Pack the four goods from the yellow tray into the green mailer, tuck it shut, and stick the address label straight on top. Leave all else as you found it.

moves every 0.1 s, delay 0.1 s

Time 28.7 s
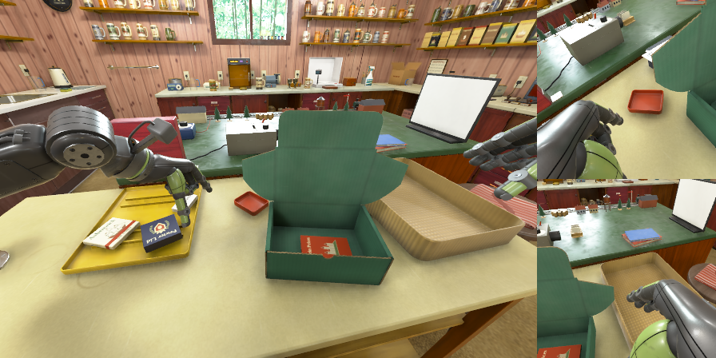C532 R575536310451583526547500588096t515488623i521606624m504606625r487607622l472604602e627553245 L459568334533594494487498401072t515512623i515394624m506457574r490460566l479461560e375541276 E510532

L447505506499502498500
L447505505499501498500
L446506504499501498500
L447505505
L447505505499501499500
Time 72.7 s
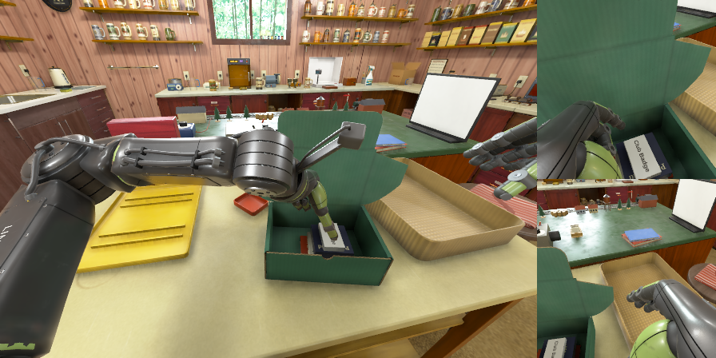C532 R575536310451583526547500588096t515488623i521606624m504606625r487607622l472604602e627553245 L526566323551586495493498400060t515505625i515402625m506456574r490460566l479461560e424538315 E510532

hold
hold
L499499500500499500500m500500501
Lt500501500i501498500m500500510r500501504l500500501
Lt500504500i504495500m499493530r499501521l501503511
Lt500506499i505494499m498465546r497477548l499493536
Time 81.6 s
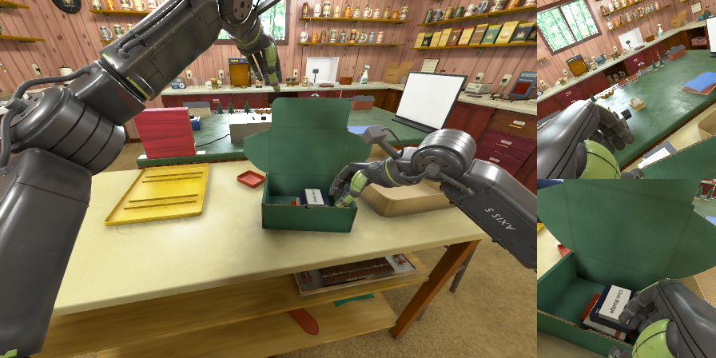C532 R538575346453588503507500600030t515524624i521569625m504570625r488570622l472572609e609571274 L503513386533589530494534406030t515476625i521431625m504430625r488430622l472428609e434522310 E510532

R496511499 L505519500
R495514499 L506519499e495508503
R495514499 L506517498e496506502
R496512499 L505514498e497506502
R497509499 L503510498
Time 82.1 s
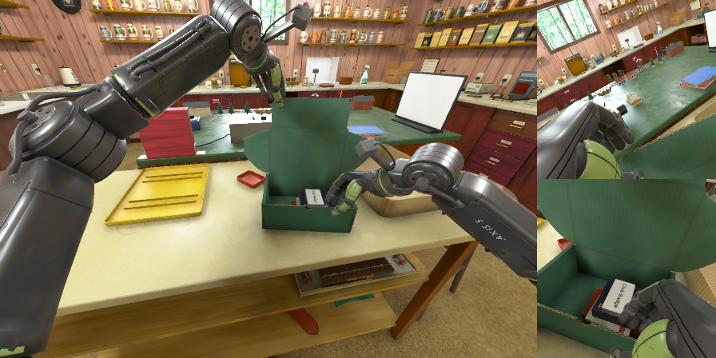C532 R537581345453588503507500600030t515524624i521569625m504570625r488570622l472572609e609574274 L506522386533590530494534406030t515476625i521431625m504430625r488430622l472428609e432526312 E510532

R498506500 L502505499
R499504499 L501502499
Rl498500500
hold
Rt500505500i500495500m500496500r500495500l498495500 Lt500494500i500505500m500505500r500505500l500505500
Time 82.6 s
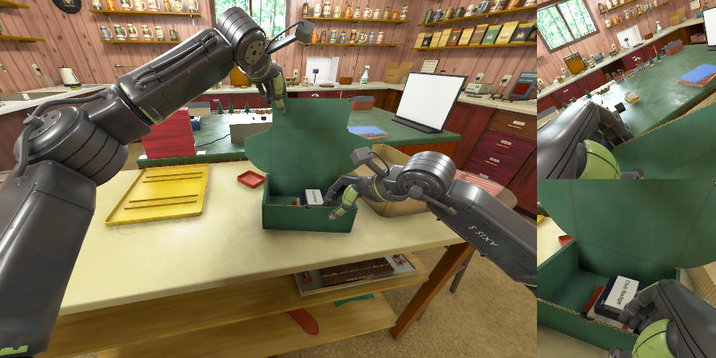C532 R536584345453588504506499600030t515524624i521569625m504570625r488570622l474572609e609575274 L507526386533589530494534406030t515476625i521431625m504430625r488430622l472428609e431527312 E510532

hold
Rt500505500i500494500m500496500r500495500l498495500 Lt500494500i500505500m500506500r500505500l500505500
Rt500505500i500494500m500496500r500495500l498495500 Lt500495500i500505500m500506500r500505500l500505500
Rt500504500i500494500m500496500r500495500l498495500 Lt500495500i500505500m500506500r500505500l500506500
Rt500504500i500494500m500496500r500495500l498495500 Lt500495500i500505500m500506500r500505500l500506500
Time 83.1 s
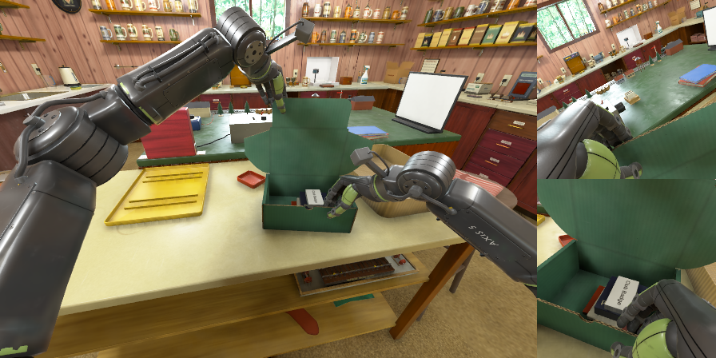C532 R536584345454589503506499600016t515531624i521561626m504564625r488562622l474567609e609575273 L507526386533590530494534406015t515468625i521438626m504439626r488437622l472435609e431527312 E510532

Rt500504500i500494500m500496500r500495500l498495500 Lt500495500i500505500m500506500r500505500l500506500
Rt500504500i500494500m500496500r500495500l498495500 Lt500495500i500505500m500506500r500505500l500506500
Rt500505500i500495500m500495500r500494500l498495500 Lt500495500i500506500m500506500r500505500l500506500
Rt500505500i500499499m500495500r500494500l498495500 Lt500494500i500506500r500505500l501505500
Rt500505500m500495500l498495500 Lt500494498i500503499m500502499r500507500l501506500
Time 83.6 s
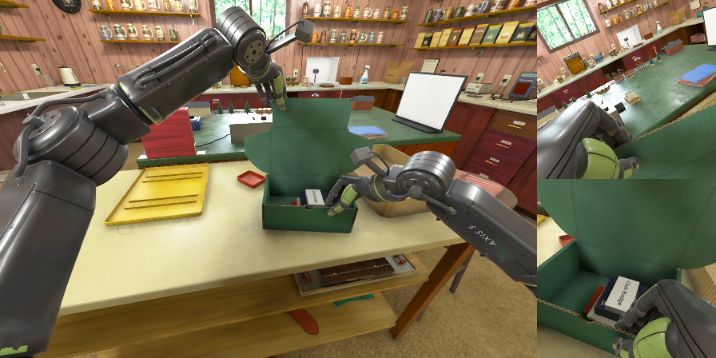C532 R536584346453588503506499600004t515538625i521555627m504557625r487555622l475561609e609575273 L507526386533589530494534406001t515462625i521445626m504447626r488445622l472445610e431527312 E510532

Rt500505500m500495500r500499499l497495500 Lt501484493i499508496m500504497
Rt500502499i500497499m500500499r500497499l497492500 Lt503474488i499512494m501507496r500504498
Rt501513495i499492498m500498498r501496498 Lt503472486i499513493m501508495r501505497
Rt502523490i499488496m500496497l497496500 Li499514494m501508496r501506497
Rt504530486i499485494m500493497r501495498l496499500 Li498514494r501505498
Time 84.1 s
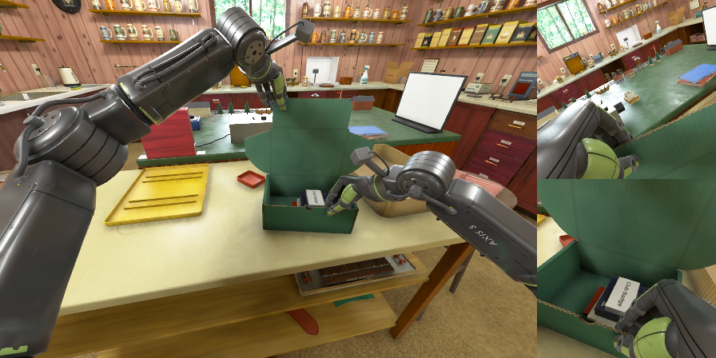C532 R536584345454589503505499600000t515540625i521553625m504554624r487553622l476553609e609575273 L507526386533590530493534406000t516459624i522446625m504448625r487448622l473450610e431527312 E510532

Lt502474488
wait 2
L499498497502500499500
L499499494505500499500
R500502499 L499499490509500499500
L499500487513500499500
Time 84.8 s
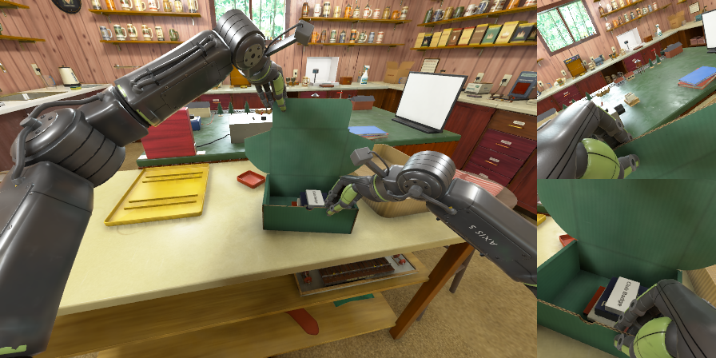C532 R536584345454589503505499600000t515540624i522553625m503553624r487553622l476553609e609575273 L507526385533588533493537407000t516459624i521446625m505448625r487448622l473450610e429528312 E510532

L499501483517500499500
L499503481519500499500
L499505481519500499500e480510497
L499507482519500499500e483512498
L499511484518500499500e486516500
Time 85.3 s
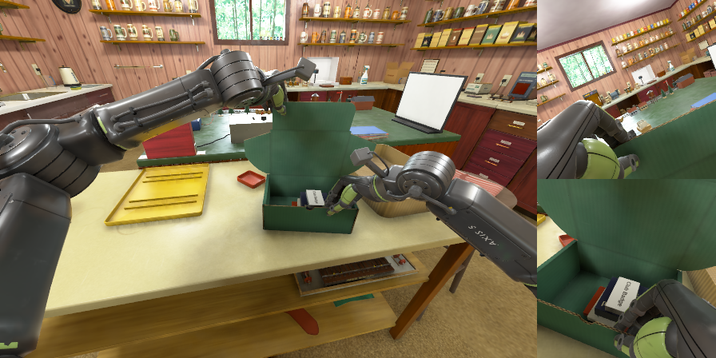C532 R536584346454589503506499600000t515540624i522552625m503553624r487553622l476553609e609575274 L507527378535574558495563423000t516459624i521446625m505448625r487448622l473450610e418533311 E510532

L500515485516500499500i499516493r501506497e489517501
L500521488512500499500
L501527491508500500500
R500503500t505529486i497485493m501495498l495499500 L501532495504500500500
L502534498t502474488i496515494r501505498
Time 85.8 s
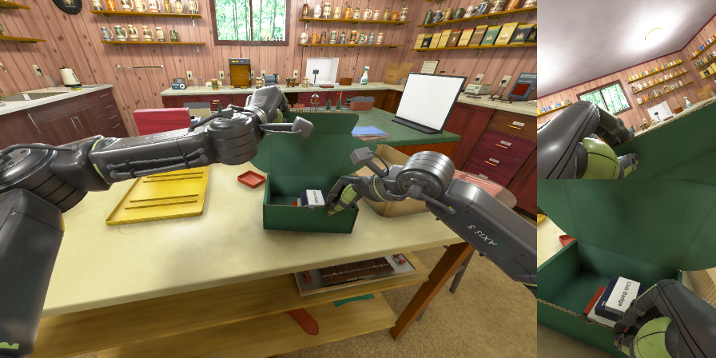C532 R536584346454589504506499600000t515541624i522553626m503553624r487553622l476553609e609575275 L506532371537553576497583444000t516458624i524446625m505447626r487447622l473450610e412541312 E510532

L502528499498500501500t503473487i496511495
L501524498496500501500t503478491i497508497m500507497r501505498
R501503500 L501524496494500501500t501493498i500503499m500504499r500503499e499503500
L501524494492500500500t500501500i501501499m500502499r500502499l500499500
L501523493491500500500t501503500i501499499m500502499r501501499l500496500
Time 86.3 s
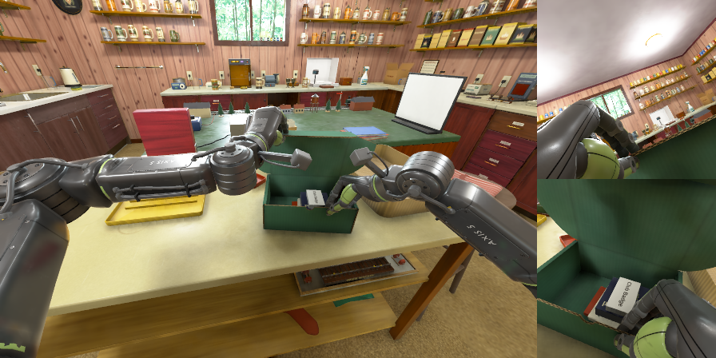C532 R536584346454589504505499600000t515541624i517553625m504553625r487553622l475553609e609575275 L506539368536551578496585447001t515461624i522447625m505443626r486443623l473450610e411545313 E510532

L501522493490500501500t501501499i502497499m500500498r501499499l500495500
R501503500499502501500 L501521496489500501500t502510498i501485500m500490498r501489497l500482500
L502520498488500500500t502513498i500484501m500486497r501489497l500477500
L502517501487500500500t502513498i498485501m499490497r501492498
L501513503486501501500t500506499i497492500m499492497r502494498
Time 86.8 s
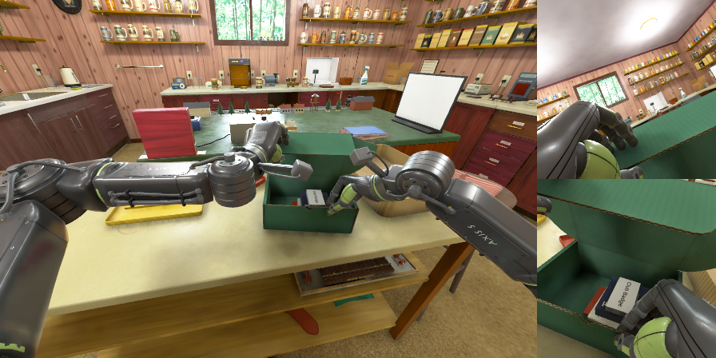C532 R536584346454589504506499600000t515541624i517553625m504553625r487553622l475553609e609575274 L506548363535560572496577437031t515477624i524434625m505428626r486427622l472433610e411546312 E510532

Rt505528486l495498500 L501510504485501501500t499500500m499499500l500497500
L502507502484500501500t499497501m500502501r502502499
L502501500483500501500r501502500
Rt504522491i502488495m500497499r500497499l498499500 L501493497482500501500m500503501r500502500e505482498
Rt501508498i501496499m500499500r500499500l499500500 L498484495481500501500m500502501r500503501
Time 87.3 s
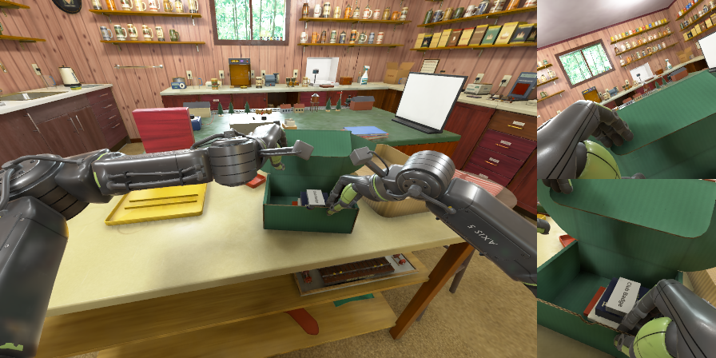C532 R536584346454589504505499600000t515540624i517552625m504553625r487553622l475552610e609575274 L506552363535577554495559420041t515481624i521426625m504424625r489420620l473423610e412543312 E510532

Rt500499500i499501500m500501500r500501500l500502500 L495476495481500501500r499504501
Rt500497500i499503500m500503500r500504500l499504500 L490471498481499502500r499505501
Rt500496499i499506500m500506500l500503500 L484470502482499501500
R501500499t500484499i500514500m500516500r501513499l497521499 L479472504485500501500
R501497499t500486500i502514500m500512500r501511499l496523499 L477477505487500501500
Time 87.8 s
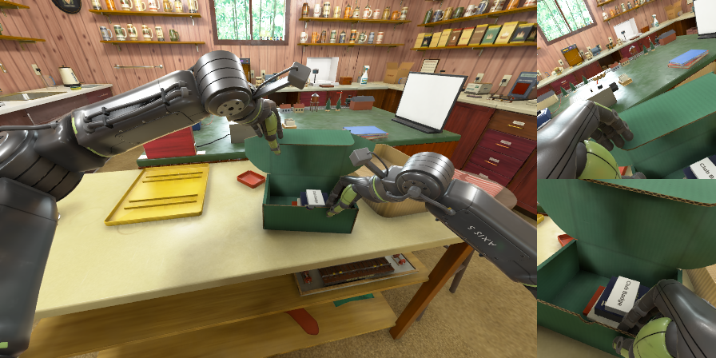C532 R536585346453588504507499600004t515537624i517556625m504556625r487556622l476555609e609575274 L501541360532591525494528404040t515481625i521426625m504426626r488425621l473423610e414533310 E510532

R503491499t500491500m500508500 L480484505491500500500
R506484499i503504500r500506500l498509498 L485490503495500500500
R513477498l498503499 L492495501
R520474497l499497500
R526476496l500495501 L500499499500500500500
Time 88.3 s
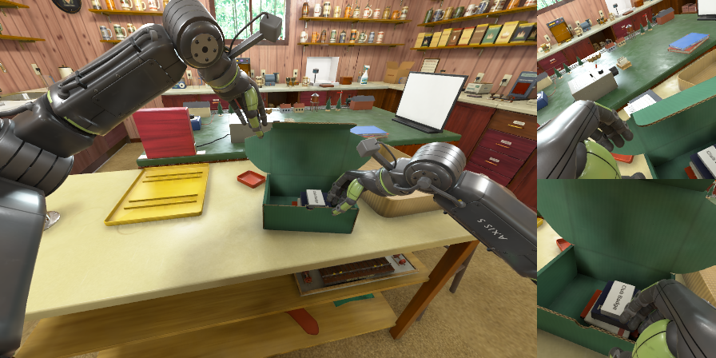C532 R539579345453588504507500600030t515524624i520570625m504569625r488569621l472579608e610573273 L493534362532594511493514401040t515481625i521426625m504426626r488425621l473423610e413530308 E510532

R527479496l501494501
R523485497
R515491498
R507496499 L499499499
hold
